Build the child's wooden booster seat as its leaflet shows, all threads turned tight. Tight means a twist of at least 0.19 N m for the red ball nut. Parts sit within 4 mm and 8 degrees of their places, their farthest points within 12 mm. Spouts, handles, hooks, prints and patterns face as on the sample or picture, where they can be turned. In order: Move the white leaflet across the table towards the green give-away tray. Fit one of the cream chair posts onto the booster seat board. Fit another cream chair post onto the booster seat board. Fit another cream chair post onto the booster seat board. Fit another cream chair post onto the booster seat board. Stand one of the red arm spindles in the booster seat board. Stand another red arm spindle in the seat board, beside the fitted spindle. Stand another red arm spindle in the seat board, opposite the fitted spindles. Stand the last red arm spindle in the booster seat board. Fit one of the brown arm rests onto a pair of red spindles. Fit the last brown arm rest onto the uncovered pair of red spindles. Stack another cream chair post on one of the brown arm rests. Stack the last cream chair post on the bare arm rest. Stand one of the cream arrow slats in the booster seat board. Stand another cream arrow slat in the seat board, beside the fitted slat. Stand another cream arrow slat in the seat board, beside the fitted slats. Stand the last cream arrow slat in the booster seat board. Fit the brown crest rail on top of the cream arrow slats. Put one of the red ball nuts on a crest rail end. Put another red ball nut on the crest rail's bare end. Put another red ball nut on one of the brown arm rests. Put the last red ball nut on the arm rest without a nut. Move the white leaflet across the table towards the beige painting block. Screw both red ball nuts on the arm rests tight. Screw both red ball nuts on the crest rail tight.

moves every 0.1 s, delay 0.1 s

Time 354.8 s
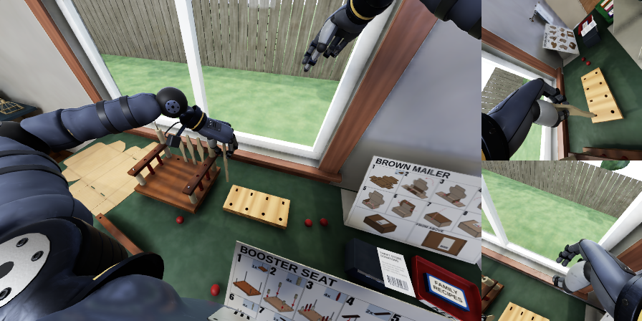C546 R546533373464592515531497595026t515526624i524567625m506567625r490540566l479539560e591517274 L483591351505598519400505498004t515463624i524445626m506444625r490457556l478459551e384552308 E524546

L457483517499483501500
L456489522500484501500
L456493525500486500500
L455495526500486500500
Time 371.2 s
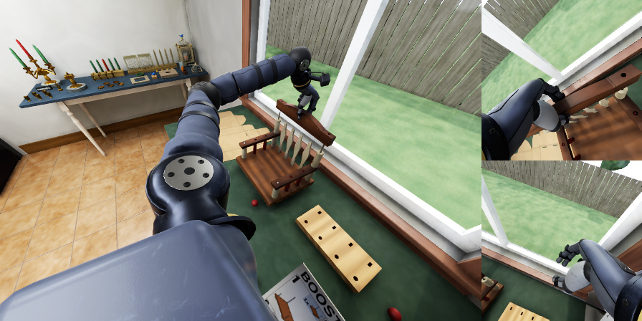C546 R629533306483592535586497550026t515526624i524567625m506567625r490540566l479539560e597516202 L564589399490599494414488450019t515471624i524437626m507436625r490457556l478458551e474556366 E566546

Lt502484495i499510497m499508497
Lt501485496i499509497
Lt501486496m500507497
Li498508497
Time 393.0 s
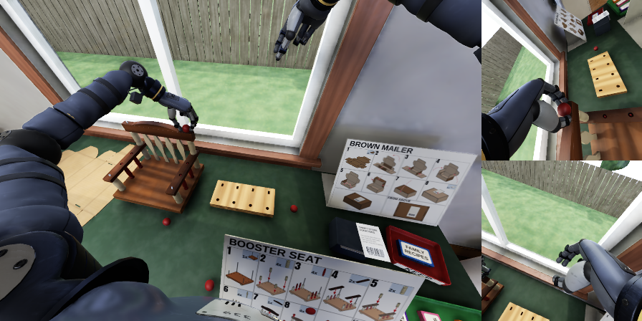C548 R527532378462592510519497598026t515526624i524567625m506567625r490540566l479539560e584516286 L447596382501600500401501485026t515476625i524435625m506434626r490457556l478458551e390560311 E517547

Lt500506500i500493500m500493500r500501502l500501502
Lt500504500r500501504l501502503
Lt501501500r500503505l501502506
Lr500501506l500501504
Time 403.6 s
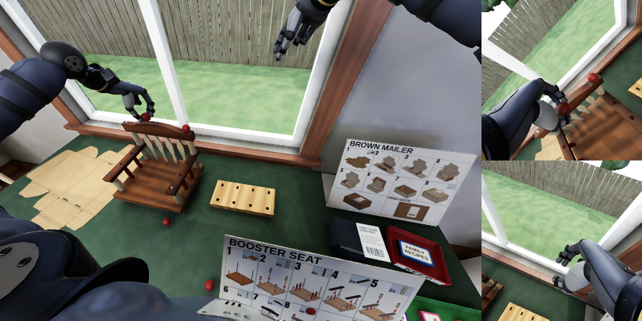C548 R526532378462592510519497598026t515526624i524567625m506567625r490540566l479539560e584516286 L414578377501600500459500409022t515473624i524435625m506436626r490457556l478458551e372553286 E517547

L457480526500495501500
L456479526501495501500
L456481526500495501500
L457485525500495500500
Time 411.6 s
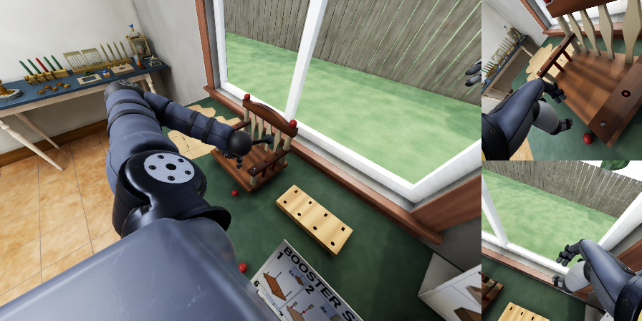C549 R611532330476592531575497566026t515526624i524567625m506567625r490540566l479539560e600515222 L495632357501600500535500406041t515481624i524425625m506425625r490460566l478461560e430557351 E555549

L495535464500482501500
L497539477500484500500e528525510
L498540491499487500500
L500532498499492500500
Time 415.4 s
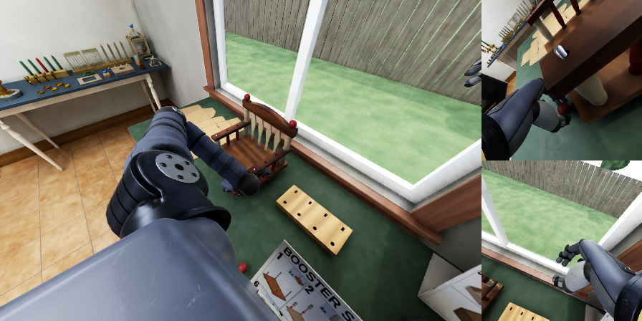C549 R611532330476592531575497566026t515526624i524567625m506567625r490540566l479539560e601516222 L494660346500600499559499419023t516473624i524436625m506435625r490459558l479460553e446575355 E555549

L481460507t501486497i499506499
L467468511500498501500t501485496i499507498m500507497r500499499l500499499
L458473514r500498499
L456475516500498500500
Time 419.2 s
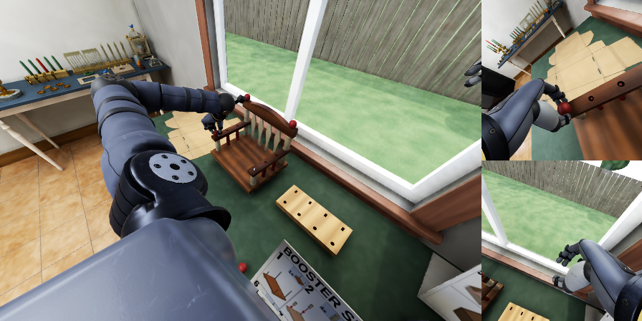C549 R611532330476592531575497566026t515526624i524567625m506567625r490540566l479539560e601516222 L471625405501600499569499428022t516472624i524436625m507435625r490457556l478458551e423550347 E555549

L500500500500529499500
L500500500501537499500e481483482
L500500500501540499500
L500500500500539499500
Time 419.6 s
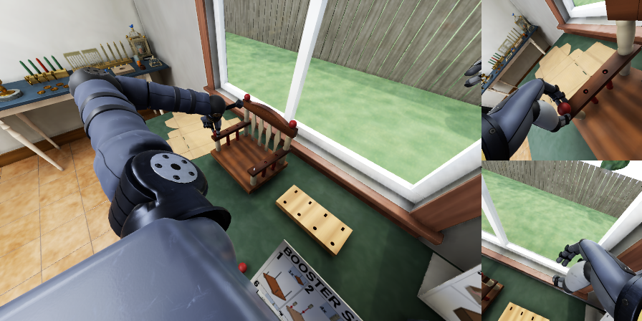C549 R612532330476592531575497566026t515526624i524567625m506567625r490540566l479539560e601516222 L471625405501600499527499404022t516472624i524436625m507435625r490457556l478458551e415542340 E555549

L500500500501532500500
L500500500501522499500t500489498i499505499m499505499
L500500501500511499500t500496500i500502500m500502500
Lt500501500i500499500m500499500
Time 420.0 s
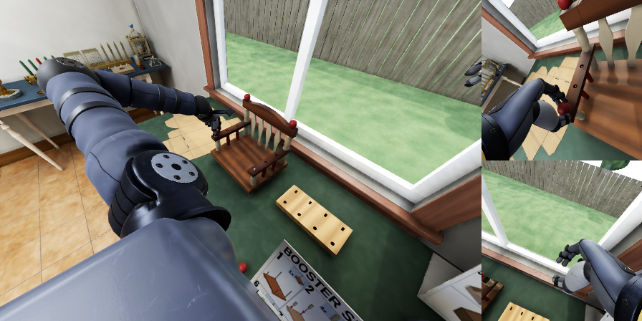C549 R612532330476592531575497566026t515526624i524567625m506567625r490540566l479539560e601516222 L471625405501600499487499401022t516472624i524436625m506435625r490457556l478458551e413538336 E555549

Lt500502500i500498500m501498500
L501500500500500500500t500503499i500496499m500496499
Lt500503500i500495500m500495500
Lt500504500i500494500m500495500r500502504l501502502
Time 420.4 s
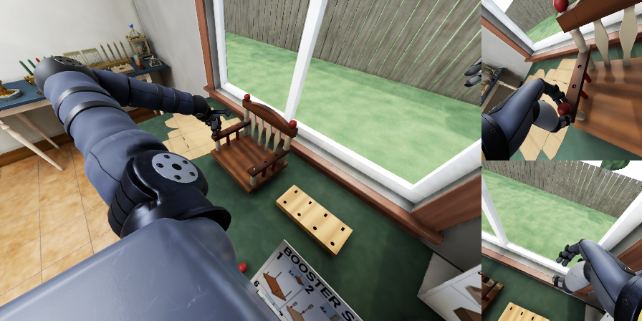C549 R611532330476592531575497566026t515526624i524567625m506567625r490540566l479539560e601516222 L471625405501600499484499401029t515476624i524433625m507432625r490457556l478458551e413538336 E555549

Lr500501503l501503503
Lr500502507l500501504
Lm500499500r500500504l500501503
Lr500501503
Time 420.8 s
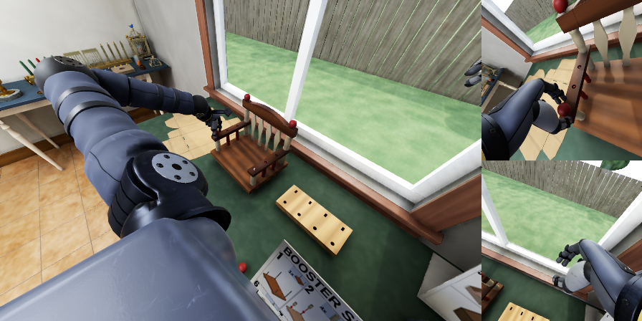C549 R611532330476592531575497566026t515526624i524567625m506567625r490540566l479539560e601516222 L471625405501600499484499401036t515479625i524428625m507428625r490459560l479461554e413538336 E555549

Lr500500502l500500502
Lr500500502
Lr500500502l501500502
Lr500500502l501500502
L499499500
L499492500r500501501l500500502
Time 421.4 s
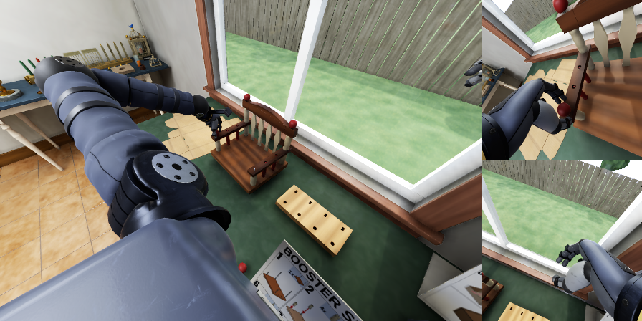C549 R611532330476592531575497566026t515526624i524567625m506567625r490540566l479539560e601516222 L471625405501600499484499401037t515479625i524428625m507427625r490459565l479461558e413538336 E555549

L500483500l500500501
L500475499
L500470499
L500474500
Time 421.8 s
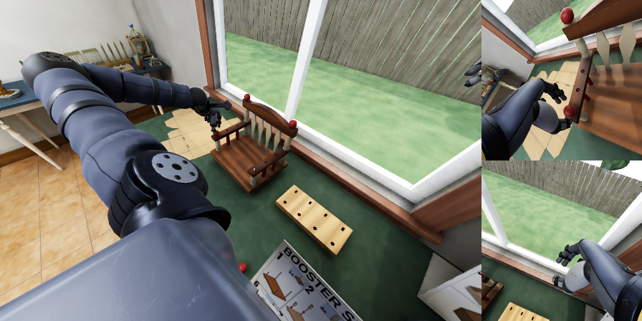C549 R611532330476592531575497566026t515526624i524567625m506567625r490540566l479539560e601516222 L471615405501600499485499401037t515480625i524428625m507427625r490460566l479461559e411534333 E555549

L501482500
L500491500
hold
hold
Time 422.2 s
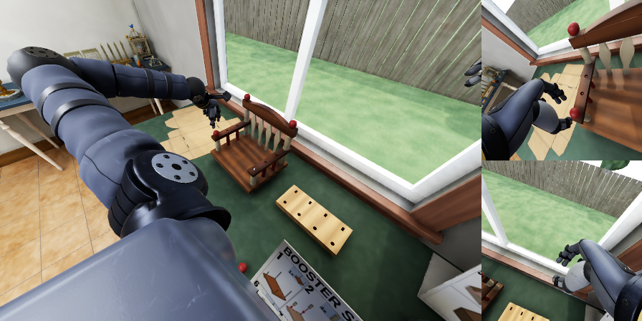C549 R611532330476592531575497566026t515526624i524567625m506567625r490540566l479539560e601516222 L471610405501600499484499401037t515480625i524428625m507427625r490460566l479461559e410533331 E555549

hold
B497500503
B487500513
B473499526
R493497498 B460499539
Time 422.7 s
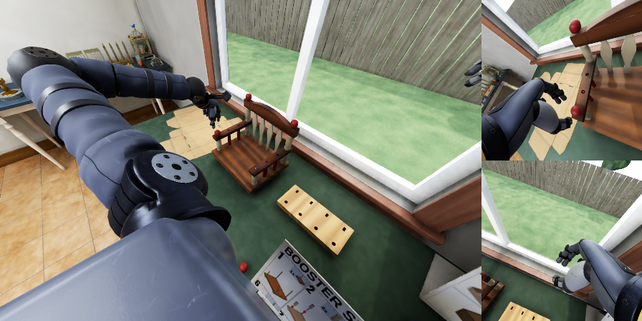C549 R611533330476592531575497566026t515526624i524567625m506567625r490540566l479539560e599515221 L471611405500600499485499401037t515480625i524428625m507427625r490460566l479461559e408533331 E555549

L492498497 B450498547
B443497554
R498498498 L498498498 B441497556
B443497553
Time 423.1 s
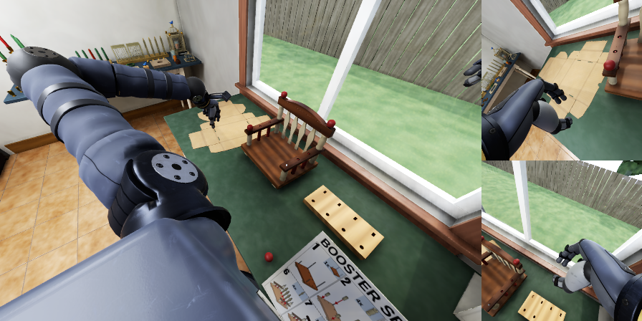C549 R611532330476592531575497566026t515526624i524567625m506567625r490540566l479539560e601516222 L471611405501600499485499401037t515480625i524428625m507427625r490460566l479461559e410533331 E555549

B448498548
B456498540
B467499530
R504502500 B481499518
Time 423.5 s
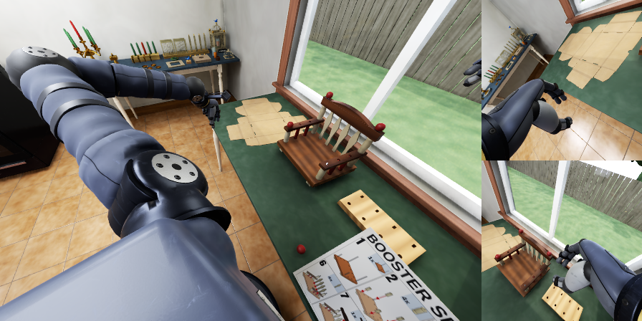C549 R611531330477592531575496566026t515526624i524567625m506567625r490540566l479539560e600516223 L471610405501600499485499401037t515480625i524428625m507427625r490460566l479461559e409533330 E555549

R507503500 L506501501
L507501502
hold
hold
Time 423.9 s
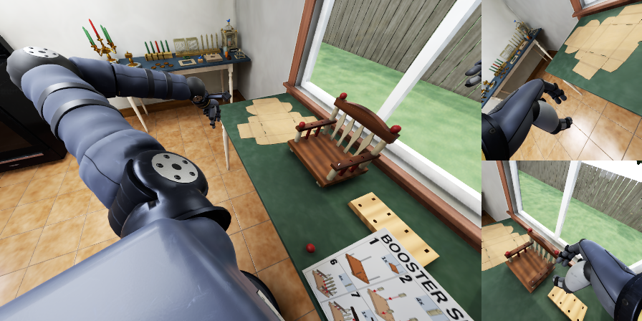C549 R612532330477592531575497566026t515526624i524567625m506567625r490540566l479539560e601516222 L471610405501600499484499401037t515480625i524428625m507427625r490460566l479461559e410533331 E555549

hold
hold
hold
hold
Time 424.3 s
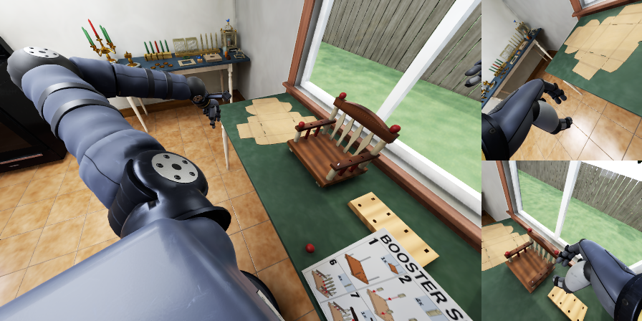C549 R612532330477592531575497566026t515526624i524567625m506567625r490540566l479539560e601516222 L471610405501600499485499401037t515480625i524428625m507427625r490460566l479461559e411533332 E555549

hold
hold
E495500
E474500
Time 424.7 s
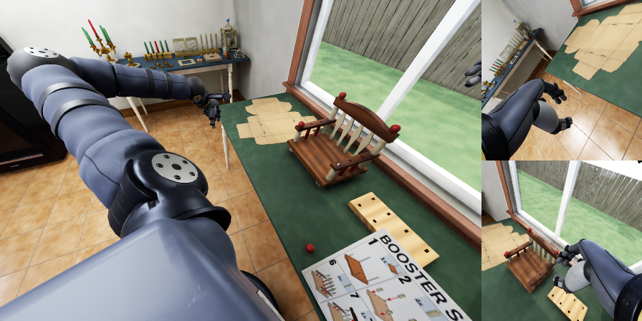C549 R611532330476592531575497566026t515526624i524567625m506567625r490540566l479539560e601516222 L471610405501600499485499401037t515480625i524428625m507427625r490460566l479461559e410533331 E555549

E442501
E409502
E388502
E384502
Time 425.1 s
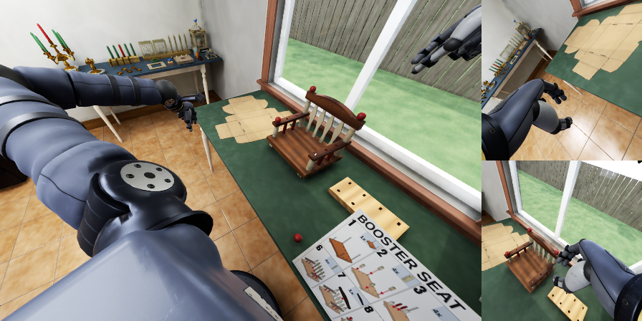C549 R582532356469592524555497583026t515526624i524567625m506567625r490540566l479539560e599516249 L426610392501600499511499401037t515480625i524428625m507427625r490460566l479461559e387533304 E540549

E399501
E430501
hold
hold
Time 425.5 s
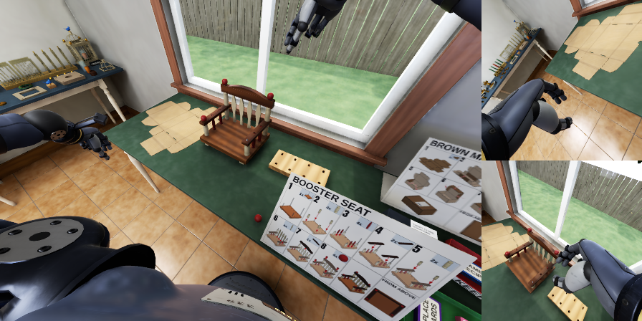C549 R525532378462592510517497598026t515526624i524567625m506567625r490540566l479539560e584515287 L368610349501600500550499413037t515480625i524428625m507427625r490460566l479461559e367533253 E516549

hold
hold
hold
hold
L502500500i500499500m500499500
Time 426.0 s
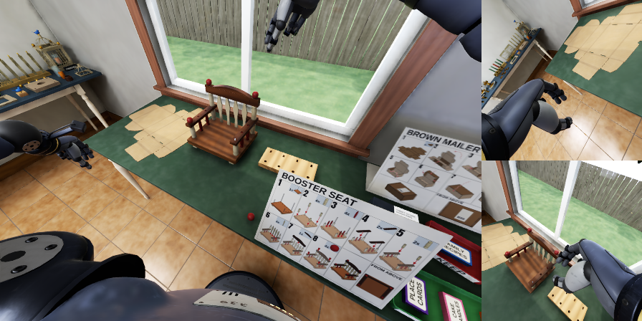C549 R520532379462592508514497599026t515526624i524567625m506567625r490540566l479539560e582515290 L365610345501600500552499415037t515480625i524428625m507427625r490460566l479461559e366533249 E514549

L510502500500502500500t500502500i500497500m500498500
L520505501500505500500
L533509501500509500500
L543511502500512500500
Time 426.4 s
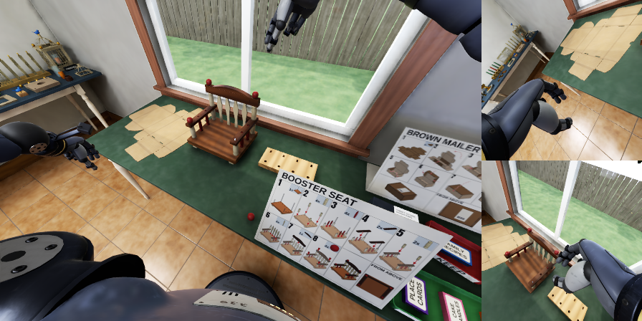C549 R520532379462592509514497599026t515526624i524567625m506567625r490540566l479539560e582515290 L373612345501600500546499411041t515481625i524425625m507425625r490460566l479461559e366533251 E514549

L548512502500513500500
L551513502500513500500
L551513502500513500500
L551513502500513500500
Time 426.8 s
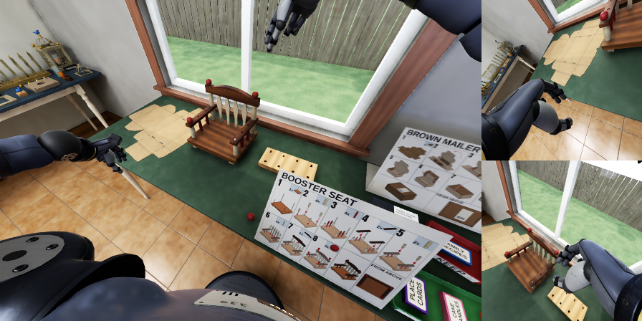C549 R520532379462592508514497599026t515526624i524567625m506567625r490540566l479539560e582515290 L392617346501600500530499404041t515481625i524425625m507425625r490460566l479461559e365537255 E514549

L551513501500513500500
L552513500500513500500
L551513499500514500500
L551514497500514499500
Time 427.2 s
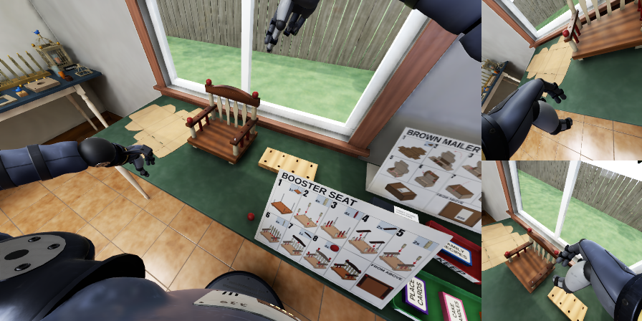C549 R520532379462592509514497599026t515526624i524567625m506567625r490540566l479539560e582515290 L418624346500600499507499400041t515481625i524425625m507425625r490460566l479461559e366547268 E514549

L550514495501513499500
L550513493501513500500
L550513492500514500500
L550513490500514500500
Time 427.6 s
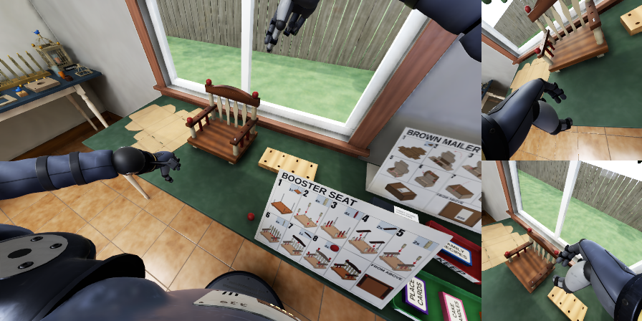C549 R520532379462592509514497599026t515526624i524567625m506567625r490540566l479539560e582515290 L438629344501600500489500401041t515481625i524425625m507425625r490460566l479461559e368556276 E514549

L550513488500513500500
L549513486500513500500e518527527
L548513484500514500500e520526526
L548513483500514500500e522527525
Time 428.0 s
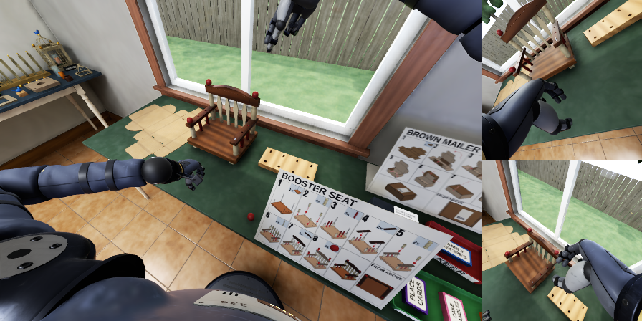C549 R520532379462592508514497599026t515526624i524567625m506567625r490540566l479539560e582515290 L459635338500600500469500405041t515481625i524425625m507425625r490460566l479461559e375569288 E514549

L548514481500513500500
L547513481500513500500
L546513479500513500500
L546513479500513500500
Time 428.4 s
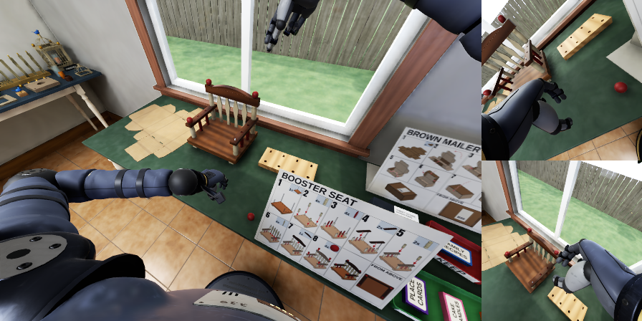C549 R520532379462592508514497599026t515526624i524567625m506567625r490540566l479539560e582515290 L480641330500600500450500414041t515481625i524425625m507425625r490460566l479461559e386581299 E514549

L547513479500513499500e534525517
L546513480500513499500e535522516
L543514481500512500500e535521513
L537516483500511500500e532519509
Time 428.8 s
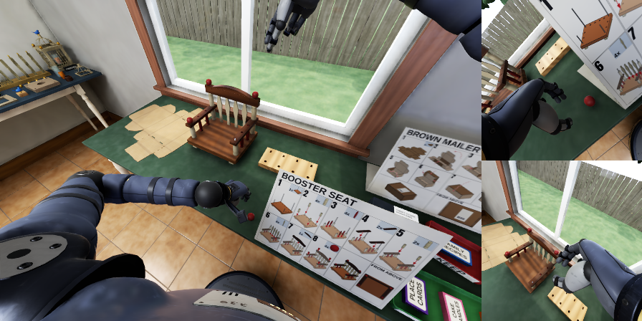C549 R520532379462592508514497599026t515526624i524567625m506567625r490540566l479539560e582515290 L503648320500600500432500427041t515481625i524425625m507425625r490460566l479461559e405595308 E514549

L523517488500507500500
L510516495501503499500
L502510498
L500503500500500500500
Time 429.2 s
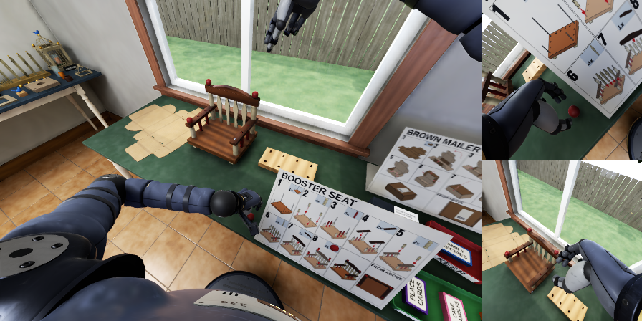C549 R520532379462592508514497599026t515526624i524567625m506567625r490540566l479539560e582515290 L509654316500600500427500432041t515481625i524425625m507425625r490460566l479461559e411600308 E514549

hold
hold
L501505499
L501512499
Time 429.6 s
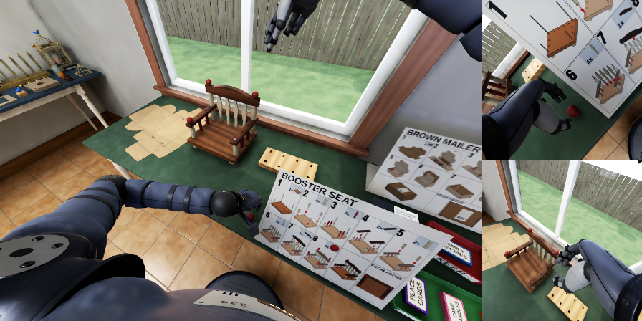C549 R520532379462592508514497599026t515526624i524567625m506567625r490540566l479539560e582515290 L510655317500600500427500432041t515481625i524425625m507425625r490460566l479461559e411600307 E514549

L501517498
L501519499
L501517499
L500513499
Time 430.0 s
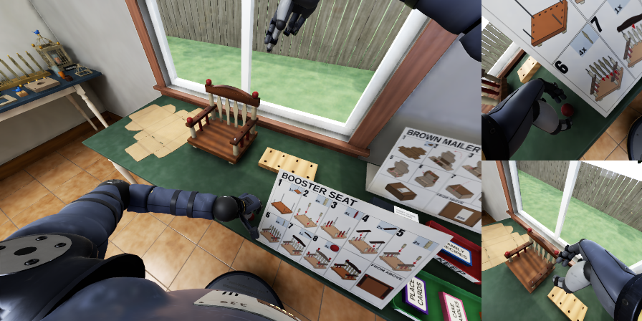C549 R520532379462592508514497599026t515526624i524567625m506567625r490540566l479539560e582515290 L510662316500600500427500431041t515481625i524425625m507425625r490460566l479461559e412603306 E514549

L500506500
hold
hold
Lt500495500i499504500m500504500
Lt500494500m500505500
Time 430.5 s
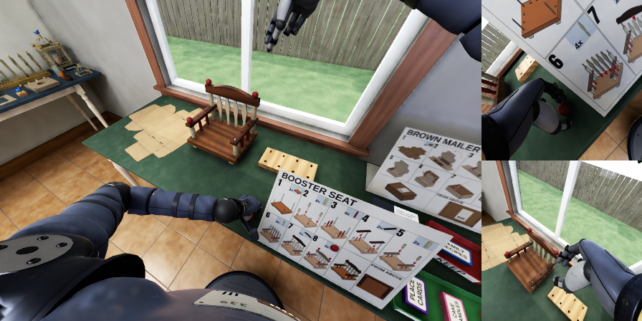C549 R520532379462592508514497599026t515526624i524567625m506567625r490540566l479539560e582515290 L510665316500600500427500432041t515481625i524425625m507425625r490460566l479461559e412604305 E514549

Li500504500
Lt500495500i500504500m500505500
Lt500495500i500504500m500505500
Li500504500m500505500
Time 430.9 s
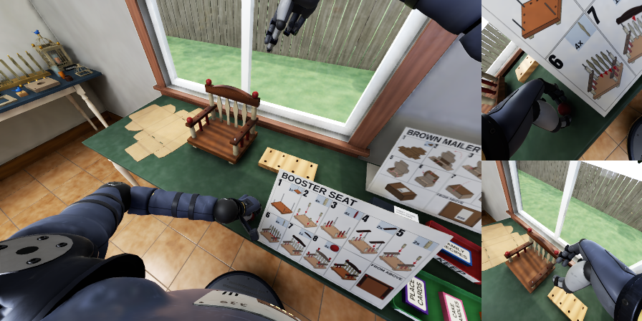C549 R520532379462592508514497599026t515526624i524567625m506567625r490540566l479539560e582515290 L510665316500600500427500432029t515474625i524430625m507432625r490460566l479461559e412604305 E514549

Lt499500500i500504500m499500500
Li500504501m500499500
Li500504500
Lt500495499i500500499m500502499
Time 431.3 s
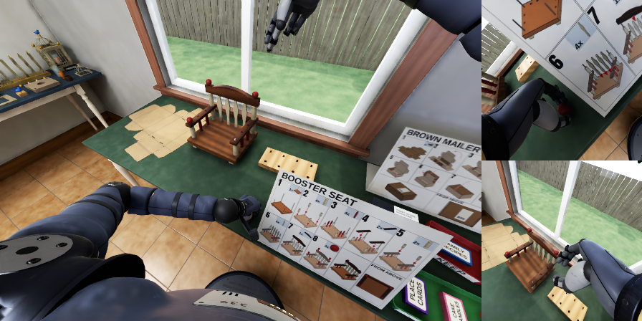C549 R520532379462592508514497599026t515526624i524567625m506567625r490540566l479539560e582515290 L510665316500600500427500432026t515475625i524435626m506432626r490460566l479461559e412604305 E514549

Lt501490498i500502499m500505499r500499498l500500499
Lm500504499r500500497l501500497
Li499504499m500504499
Lt501491498i499505499m500505498r500500497
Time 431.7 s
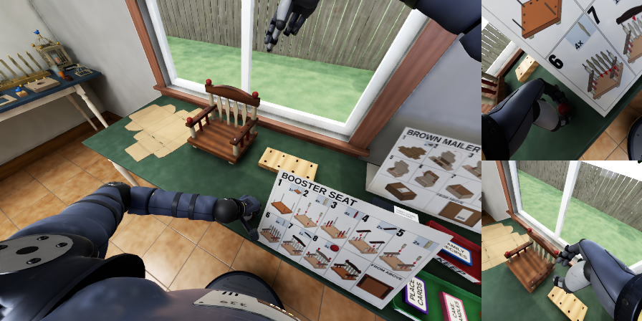C549 R520532379462592508514497599026t515526624i524567625m506567625r490540566l479539560e582515290 L510665316500600500427500432024t515472624i524434625m506433625r490460563l479461557e412604305 E514549

Lt501490497r500500497l501500498
Ll500500498
Lr500500497l500500498
L500499500l500500498
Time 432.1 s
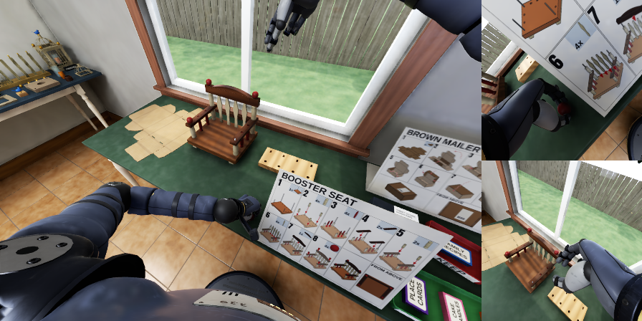C549 R520532379462592508514497599026t515526624i524567625m506567625r490540566l479539560e582515290 L510665316500600500427500432023t515472624i524434625m507433625r490460561l479461555e412604305 E514549

L499490499
L496480499t502491498r500499498l500499498
L484474497e483483504
L472470496
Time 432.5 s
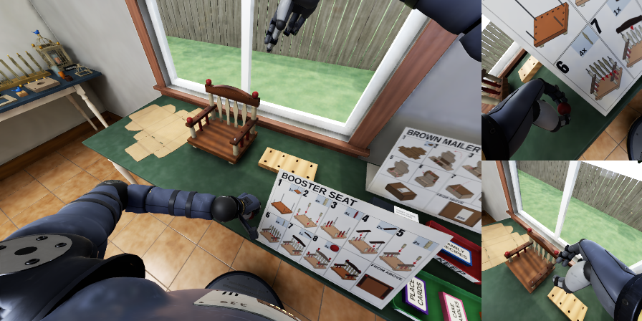C549 R520532379462592508514497599026t515526624i524567625m506567625r490540566l479539560e582515290 L507657315500600500427500432023t516472624i524434626m507433625r490459558l479460553e408600306 E514549

L464469500499501500500t501490498i499505498m500505498r499499498l500499499
L462470507t501488497i499506498m499506498
L470471522500501500500t501487497i499507498l500499499
L482472535t501486496m500507498r500498499l500499499
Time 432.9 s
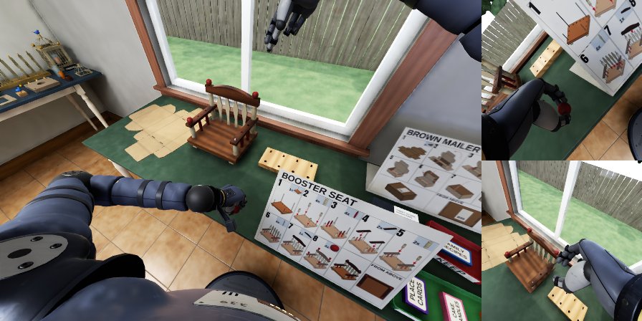C549 R520532379462592509514497599026t515526624i524567625m506567625r490540566l479539560e582515290 L493645318500600500426500432023t516472624i524435625m506434625r490459556l478459552e396590304 E514549

L488473543t501488497i499506498m500505498
L490473545t500491498i499505499m500504499
L491474545500501500500e497476508
L490474545
